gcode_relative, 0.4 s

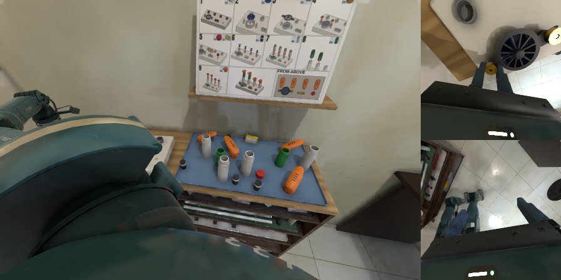R 282 -361 257, 0 0 -100, 0 -100 0, 110. L -70 796 96, 0 0 -100, 4 -100 0, 25. Base. Head 49 41. Camera 84 64 531, 49 57 -66, 76 -65 0

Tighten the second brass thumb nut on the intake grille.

T2 G91 G1 X-0.3 Y0.2 Z-0.2 A-0.1 B-0.2 C-47.1 S14.6
